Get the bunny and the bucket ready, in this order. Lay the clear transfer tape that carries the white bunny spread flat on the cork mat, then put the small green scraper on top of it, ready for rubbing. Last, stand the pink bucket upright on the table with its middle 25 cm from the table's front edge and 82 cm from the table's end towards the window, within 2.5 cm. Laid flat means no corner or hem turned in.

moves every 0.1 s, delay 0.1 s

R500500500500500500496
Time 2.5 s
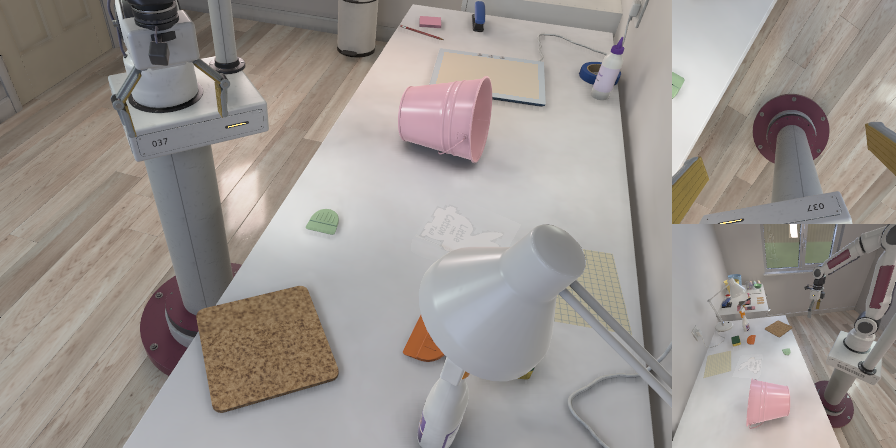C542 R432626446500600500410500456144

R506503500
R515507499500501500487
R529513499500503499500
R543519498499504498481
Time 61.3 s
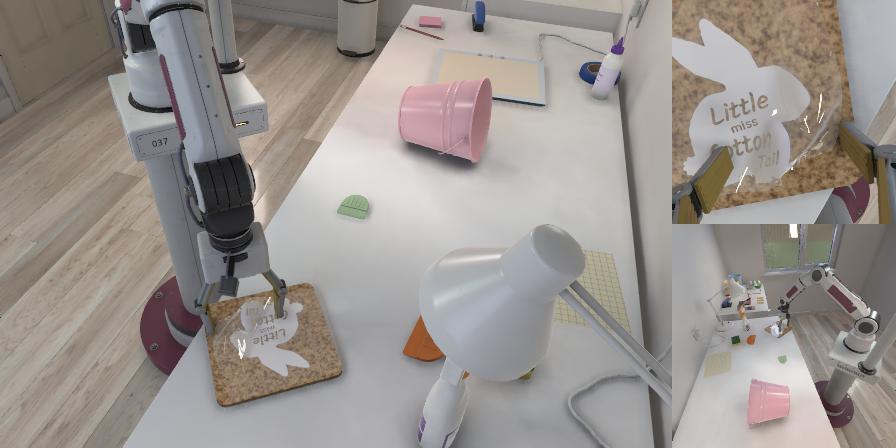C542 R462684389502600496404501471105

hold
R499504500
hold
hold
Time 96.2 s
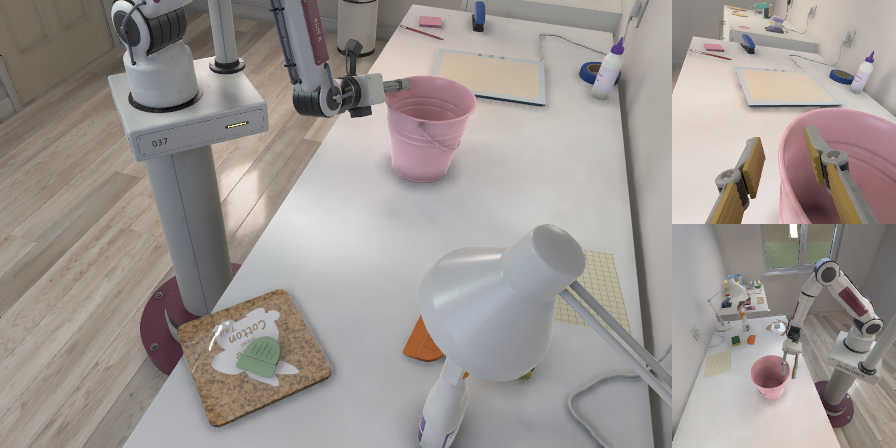C542 R532645520560530574578460452042

R487464486
R483459480
R480457477500500500500
R481462477
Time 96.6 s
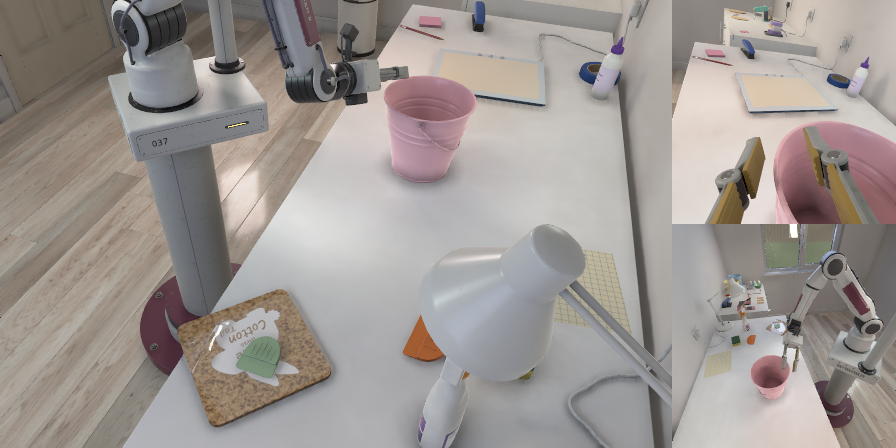C542 R529635516560530574578460452042

R484471482
R490482489
R495491494
hold
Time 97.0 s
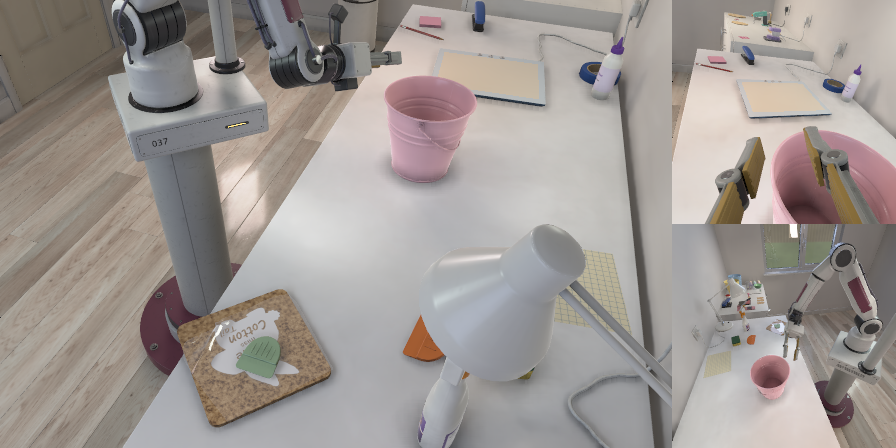C542 R524625510560530574578460452042

hold
hold
hold
hold
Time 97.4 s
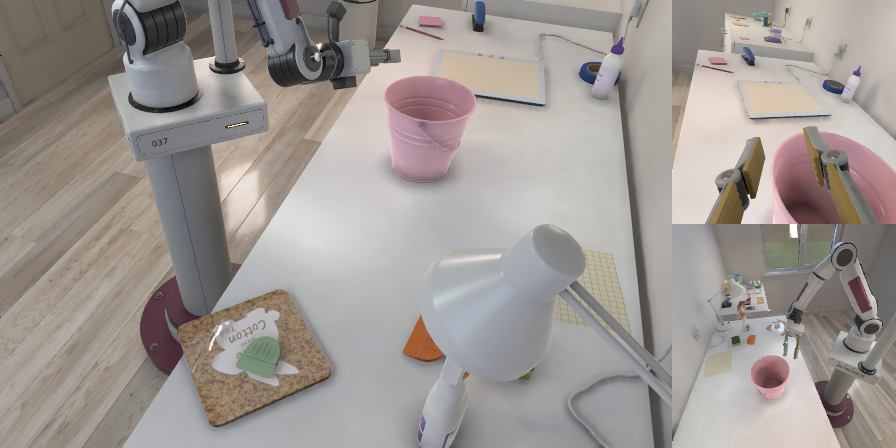C542 R523624510560530574578460452042

hold
hold
hold
hold
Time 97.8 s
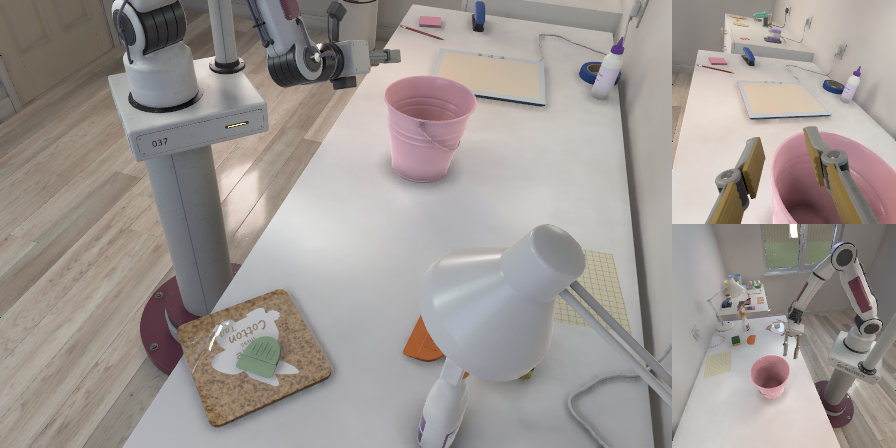C542 R523624510560530574578460452042

hold
hold
hold
hold
